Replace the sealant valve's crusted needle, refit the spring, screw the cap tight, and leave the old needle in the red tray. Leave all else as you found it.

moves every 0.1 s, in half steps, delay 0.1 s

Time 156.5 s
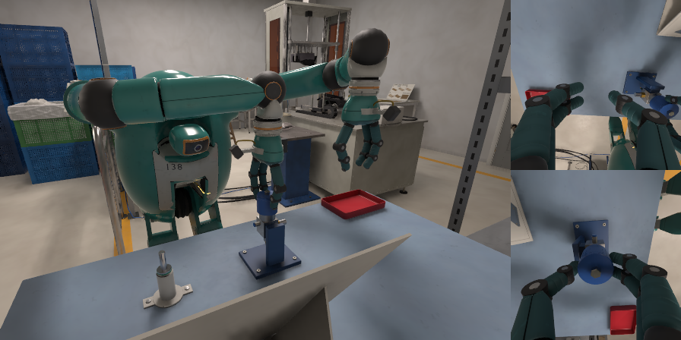C519 R506567391500600501448499586039t500470645i512527647m488526647e432513379 L556548397500600500411500455036t500527646i512474647m488474647e563502470

R503498500500390500500
R503498500500390500500
R501498498501390498500
R501498498501390498500
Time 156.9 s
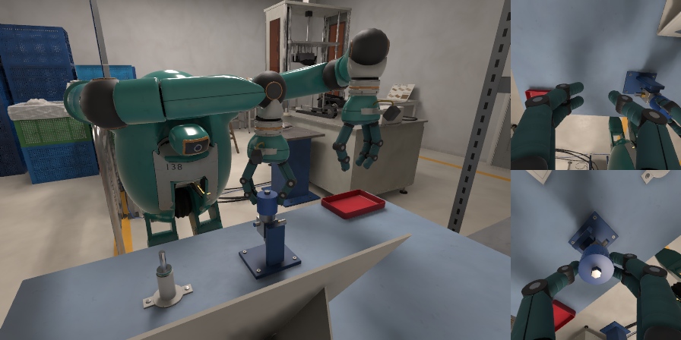C519 R506567391499600500402500520039t500471645i512527647m488527647e433513380 L556548397500600500411500455036t500527646i512474647m488474647e563502470

R503498500500390500500
R503498500500390500500
R503498500501388498500
R503498500501388498500
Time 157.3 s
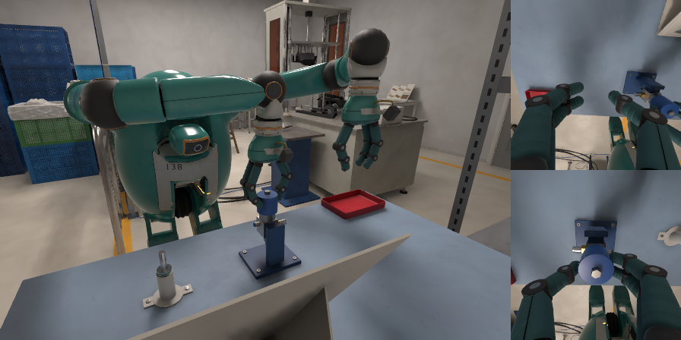C519 R506567391499600500419499441039t500471645i512527647m488527647e433513380 L556548397500600500411500455036t500527646i512474647m488474647e563502470

R503498500501390498500
R503498500501390498500
R503498500501390498500
R503498500500390500500
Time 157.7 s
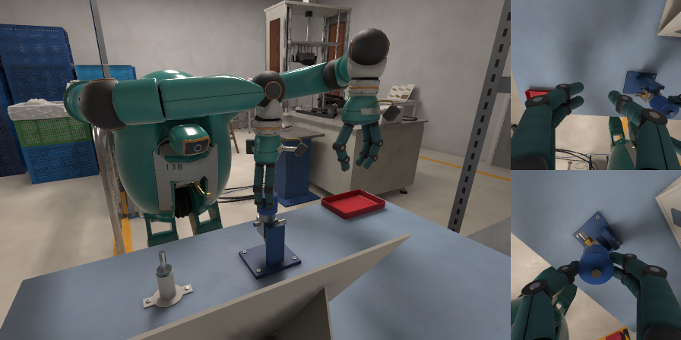C519 R506567391500600500489500401039t500471645i512527647m488527647e432513380 L556548397500600500411500455036t500527646i512474647m488474647e563502470

R503498500500390500500
R503498500501390498500
R502498501501390498500
R502498501500390500500
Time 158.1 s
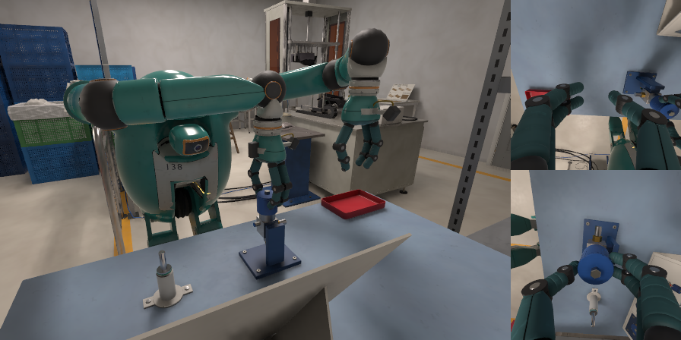C519 R506567391500600500566500425039t500470645i512527647m488526647e432513379 L556548397500600500411500455036t500527646i512474647m488474647e563502470

R502498501502390501500
R502498501502396501500
R502498501500436500500
R502498501500476500500
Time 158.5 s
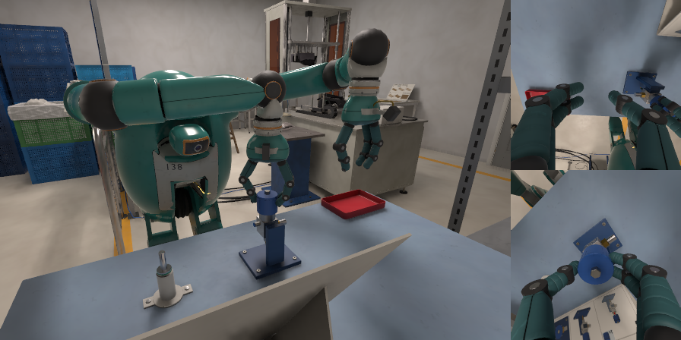C519 R506567391500600500600500496039t500470645i512527647m488526647e432513379 L556548397500600500411500455036t500527646i512474647m488474647e563502470

hold
hold
R502500501500502500500t500518495i500486496m500486496
R502500501500506500500t500506499i500495499m500495499
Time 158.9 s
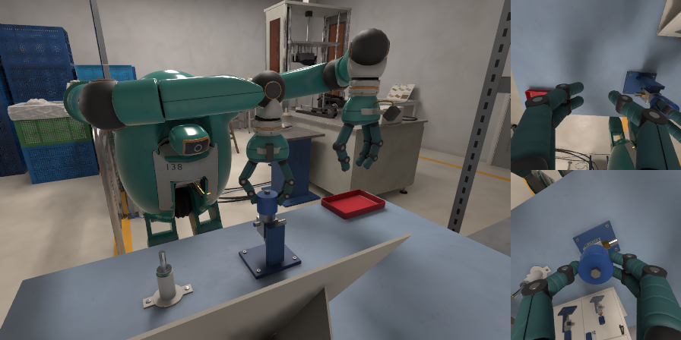C519 R506567391500600500600500507039t500470645i512527647m488526647e432513379 L556548397500600500411500455036t500527646i512474647m488474647e563502470

R502498501500520500500t500499500i500501500m500501500
R502500501500536500500t500498500i500502500m500502500
R500500500500564500500t500498500i500504500m500504500
R500500500500588500500t500497500i500505500m500504500
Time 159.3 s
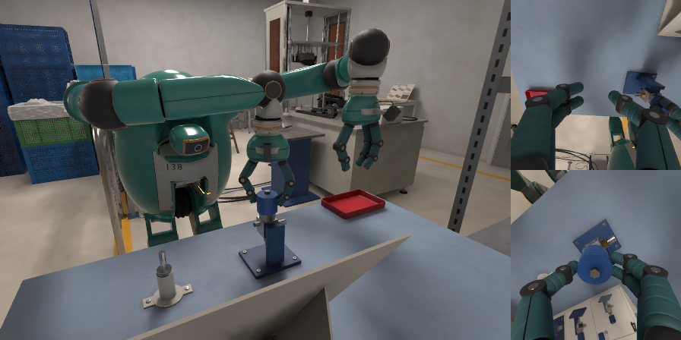C519 R506567391500600500599500486044t500467646i512528647m488528647e432513379 L556548397500600500411500454036t500527646i512474647m488474647e563502470

R500500500499600502500i500504500
R500500500499602502500m500502500
R500500500500602500500t500500499i500502500m500503500
R500500500500602500500t500501500
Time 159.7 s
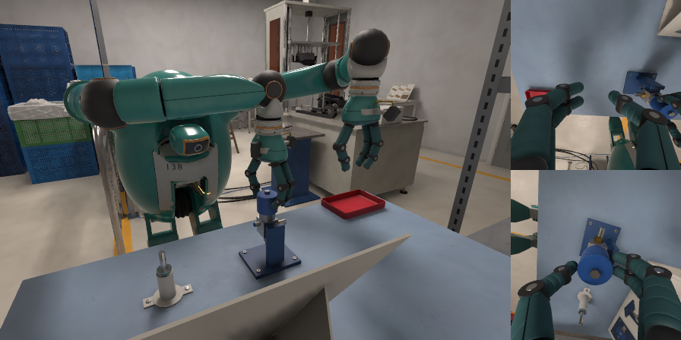C519 R506567391500600500563500422050t500465646i512532647m488531647e433513380 L556548397500600500411500454036t500527646i512474647m488474647e563502470

R498500499500602500500e500506500
R500500500500602500500
R500500500500602500500
R500500500500594500500
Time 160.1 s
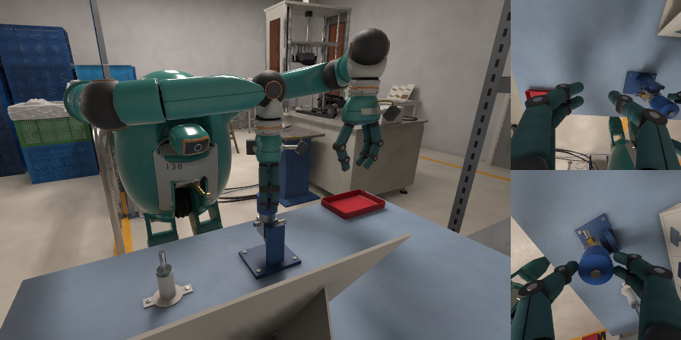C519 R506567391500600500491500400051t500466646i512533647m488533647e432513380 L556548397500600500411500455036t500527646i512474647m488474647e563502470

R500500500500560500500
hold
hold
R500500500500500500500
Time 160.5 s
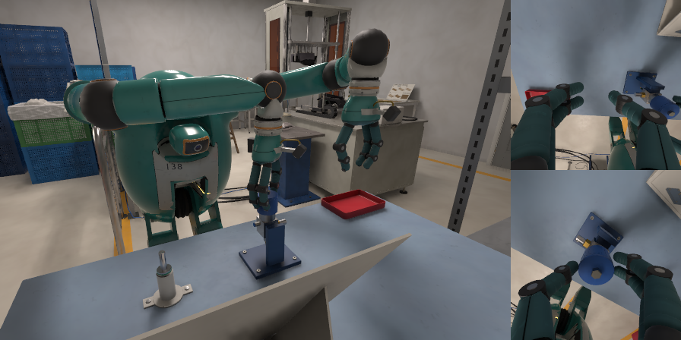C519 R506567391500600500456500410051t500466646i512533647m488533647e432513380 L556548397500600500411500455036t500527646i512474647m488474647e563502470

hold
Rt500504500i500496500m500496500
Rt500505500i500495500m500495500
Rt500505500i500495500m500495500
Rt500505500i500495500m500495500
Rt500500499i500495500m500499500
Rt500505499i500496499m500496499
Rt500514496i500490497m500490497
Rt500523493i500485495m500484495
R500498500500492500500t500524492i500483495m500483495
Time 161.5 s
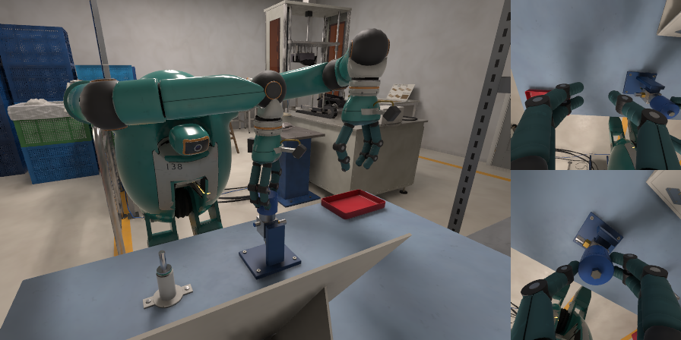C519 R506567391500600500456500410041t500470645i512527647m488528646e432513380 L556548397500600500411500455036t500527646i512474647m488474647e563502470

R500498500500454500500t500524492i500483495m500482495
R500498500500414500500
R500498500500396500500
R500498500500392500500
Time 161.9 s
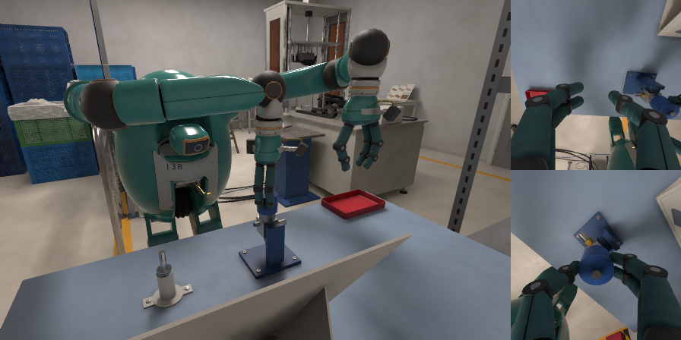C519 R506567392500600500488500401039t500471645i512527646m488528646e432513380 L556548397500600500411500455036t500527646i512474647m488474647e563502470

R501498498501390498500
R501498498501392498500
R501498498500392500500
R501498498500392500500
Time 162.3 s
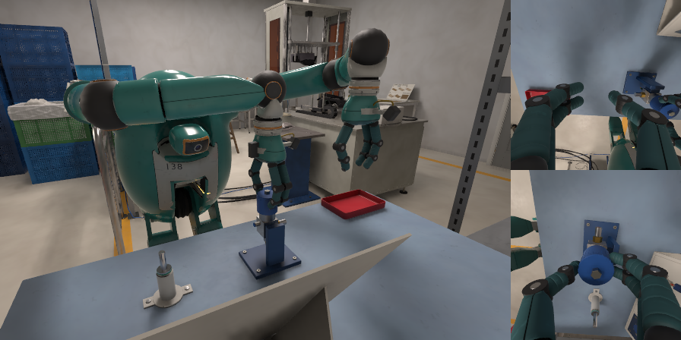C519 R506567392500600500565500424039t500471645i512527646m488527646e432513380 L556548397500600500411500455036t500527646i512474647m488474647e563502470

R501498498501390498500
R501498498501398498500
R503494500500438500500
R503492500500478500500
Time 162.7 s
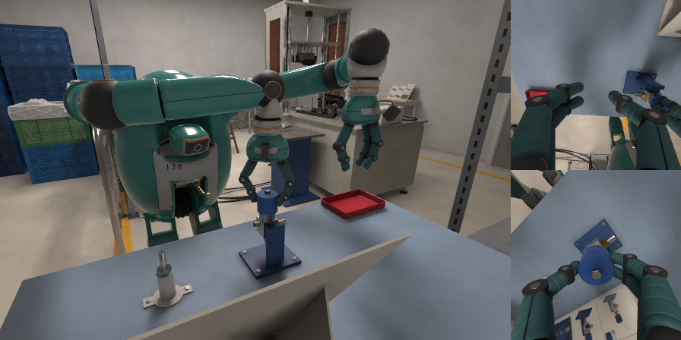C519 R506567391500600500600500493039t500471645i512527646m488527646e432513380 L556548397500600500411500455036t500527646i512474647m488474647e563502470

hold
hold
hold
R502480501500504500500
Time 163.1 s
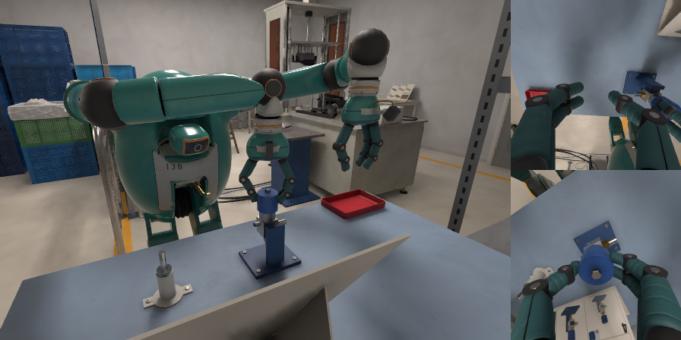C519 R506566391500600500600500503039t500471645i512527646m488527646e432513380 L556548397500600500411500455036t500527646i512474647m488474647e563502470

R500460500498506499500
R496442499500510500500
R484438498500512500500 L497500500
R452452490500510500500 L481504498
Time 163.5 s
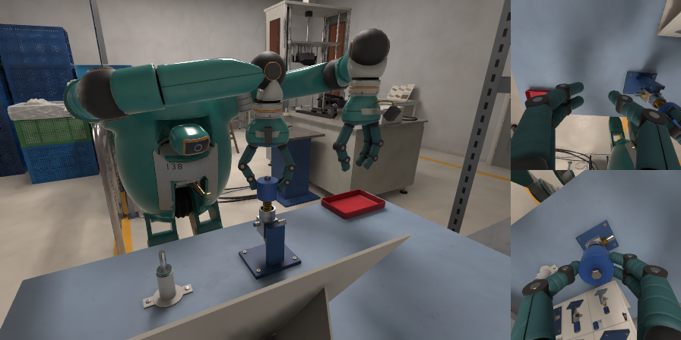C519 R505557391500600500600500498039t500471645i512527646m488528646e432509380 L556548397500600500411500454036t500527646i512474647m488474647e563502470

R418476484500508500500 L462506496
R401494480500506500500 L435510492
R396498479502506501500 L415514491
R396500479502506501500 L407516492
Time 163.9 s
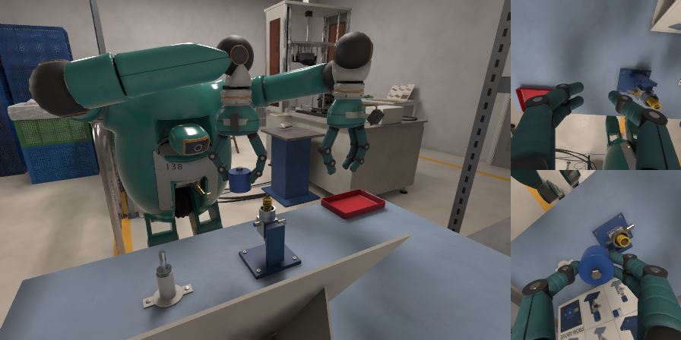C519 R488552387501600500600499492039t500471645i512527646m488528646e418506372 L546550396500600500411500455036t500527646i512474647m488474647e562502468

R398500481502506501500 L405516494
R398502481500506503500 L404516493
R396502479500506503500 L405518491e475498457
R398500481502506501500 L405518491
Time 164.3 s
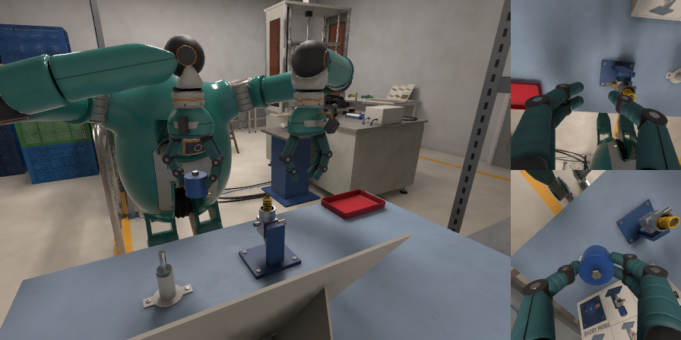C519 R466552383500600500599500488039t500471645i512527646m488528646e397507365 L525554393500600500411500455036t500527646i512474647m488474647e559503461

R398500481500506500500 L409514492
R398500481500506500500 L430512495
R398500481502506501500 L452508496
R401500480500506503500 L477504497500500500500
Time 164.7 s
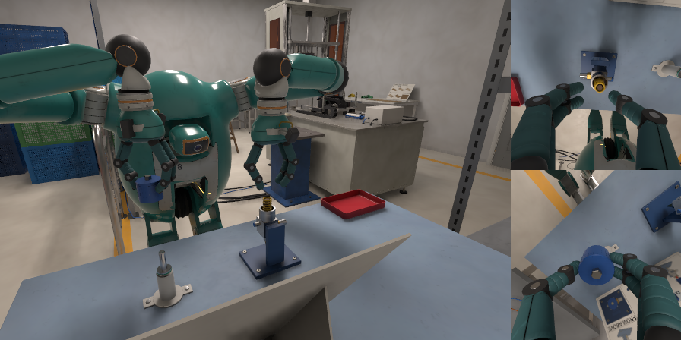C519 R443552378501600500599499483039t500471645i512527646m488528646e373508365 L507557391500600500411500455036t500527646i512474647m488474647e553504451

R401500480500506503500
R401500480502506501500 L500500500
R404500483502506501500
R426498487500504500500e427480547
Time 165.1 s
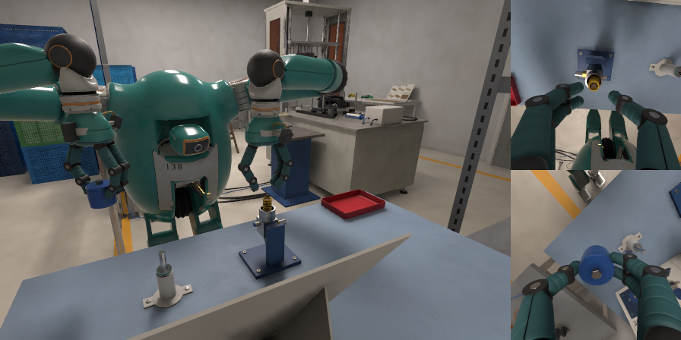C519 R421552373500600500598500478039t500471645i512527646m488528646e350506372 L505557391500600500411500455036t500527646i512474647m488474647e551504449

R453498491500502500500e453482534
R478500495
R494500498
hold
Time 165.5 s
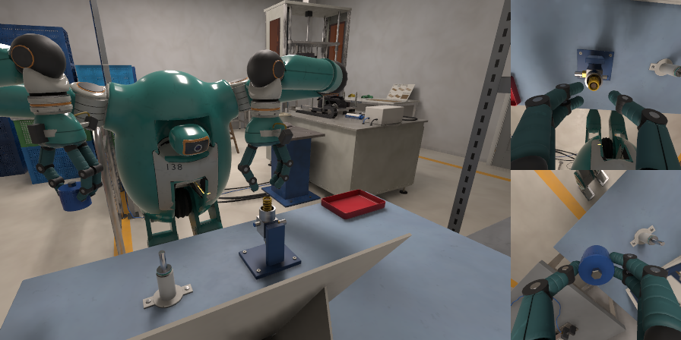C519 R412552371500600500597500477039t500471645i512527646m488528646e338503380 L505557391500600500411500454036t500527646i512474647m488474647e551504449

hold
L502512501t500499500
L502526501t500496499i500503500m500503500
L500534500t500497500i500502500m500502500
L500534500t500496499i500503499m500503499
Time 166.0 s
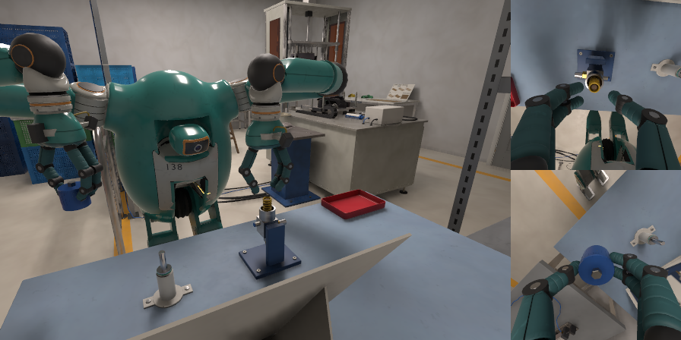C519 R412552371500600500597500477039t500471645i512527646m488528646e338503380 L506560391500600500411500454035t500526646i512475647m488475647e552505449

L500532500t500500501i500501500m500501500
L500526500t500501500
L500516500
hold
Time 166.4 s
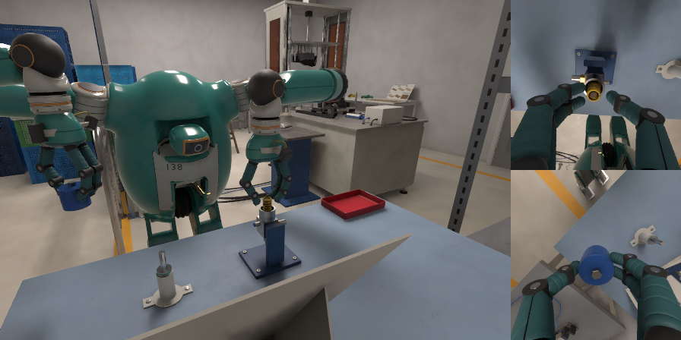C519 R412552371500600500597500477039t500471645i512527646m488528646e338503379 L506566391500600500411500455030t500524646i512477646m488477646e552509449

hold
hold
Lt500495500i500505500m500505500
hold
Li500505500m500505500
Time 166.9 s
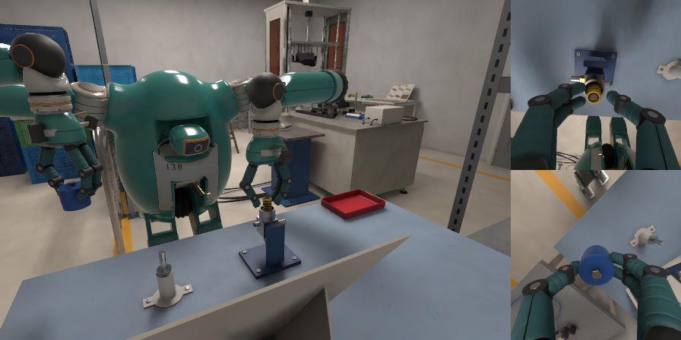C519 R412552371500600500597500477039t500471645i512527646m488528646e338503379 L506567391500600500411500455028t500523645i512479647m488479647e552509449

Lt500495500i500505500m500505500
Lt500495500i500505500m500505500
Lt500495500i500505500m500505500
Lt500495500i500505500m500505500
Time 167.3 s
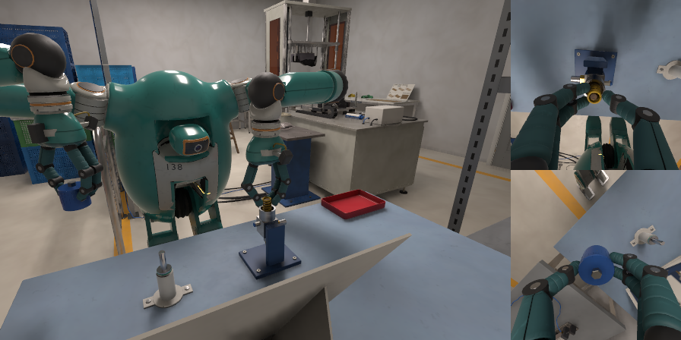C519 R412552371500600500597500477039t500471645i512527646m488528646e338503379 L506567391500600500411500455016t500517645i512484647m488484647e552509449

Lt500499500i500501500m500501500
Lt500496499i500503499m500503499
Lt500493497i500505498m500505498
Lt500491496i500506497m500507497
hold
L500490500t500491497i500507498m500508498
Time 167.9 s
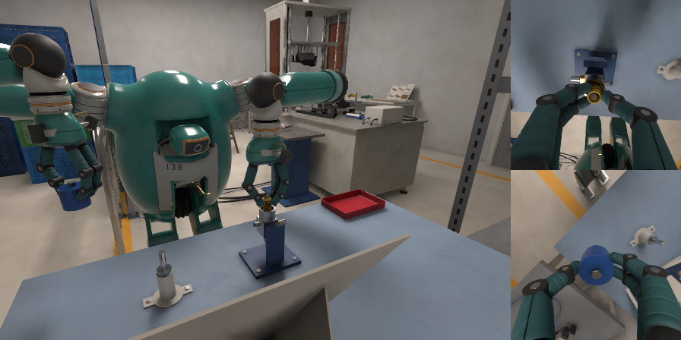C519 R412552371500600500597500477039t500471645i512527646m488528646e338503379 L506567391500600500411500455013t500515645i512486647m488486647e552509449

L500472500i500507498
L500452500
L500438500m500508497
L480444499
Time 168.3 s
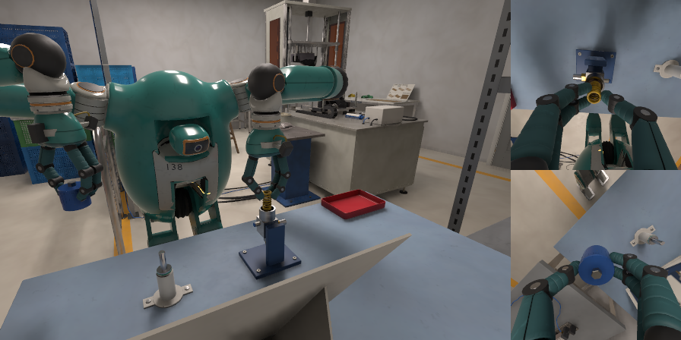C519 R412552371500600500597500477039t500471645i512527646m488528646e338503379 L506562391500600500411500455012t500515645i512486647m488486647e552507449

L447466499
L420496498
L407524498
L414554499e456518455
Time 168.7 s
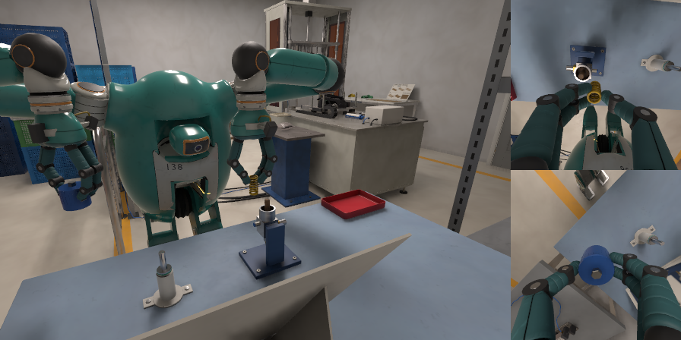C519 R412552371500600500597500477039t500471645i512527646m488528646e338503379 L496554391500600500411500454012t500515646i512486647m488486647e547503444

L432576499
L446590501
L454596500
L464598500
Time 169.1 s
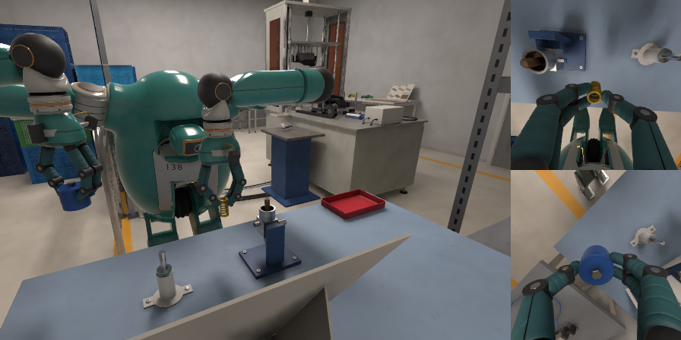C519 R412552371500600500597500477039t500471645i512527646m488528646e338503379 L480569390500600500411500454012t500515646i512486647m488486647e538509435

L480596499
R500500500 L490584500
L497562500
L500540500
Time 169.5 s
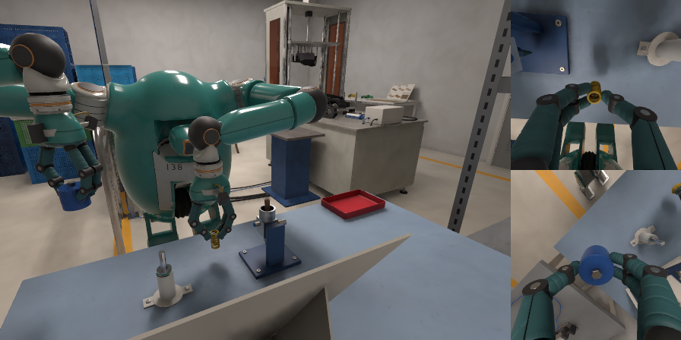C519 R412552371500600500597500477039t500471645i512527646m488528646e338503379 L474590390500600500411500455012t500515646i512486647m488486647e535521432

L500526500
L500516500
hold
hold
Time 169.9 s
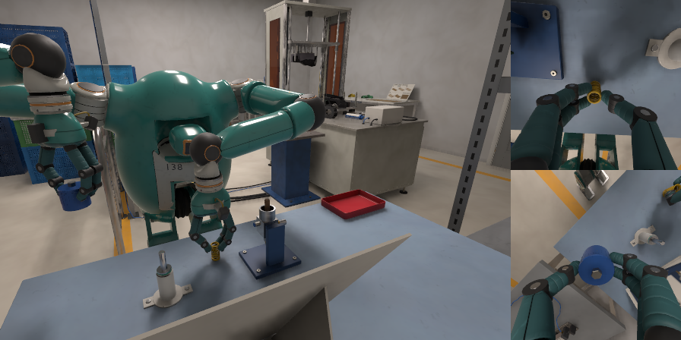C519 R412552371500600500597500477039t500471645i512527646m488528646e338503380 L474596390500600500411500455012t500515646i512486647m488486647e534525432

hold
Lt500495498i500503499m500504499
L500498500t500499500i500501500m500501500
Lt500502500i500498500m500498500
L500494500t500503500i500497500m500497500
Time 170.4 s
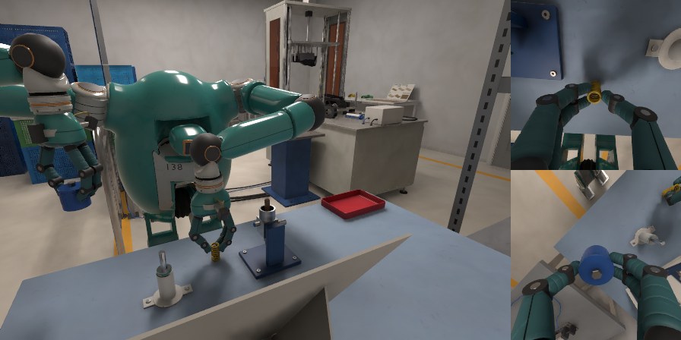C519 R412552371500600500597500477039t500471645i512527646m488528646e338503379 L474596390500600500411500455014t500516646i512486647m488486647e534525432

L502478501t500504500i500496500m500496500
L502458501t500508500i500492500m500491500
L506430499i500492500
L511408499
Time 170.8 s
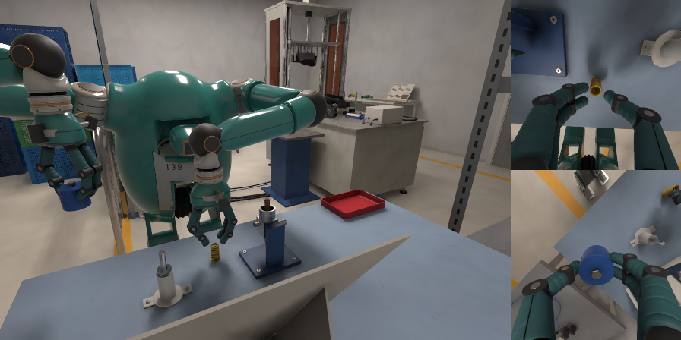C519 R412552371500600500597500477039t500471645i512527646m488528646e338503379 L475590390500600500411500455025t500522646i512480647m488480647e535522432

L526398500
L543402501
L560412502
L573426501
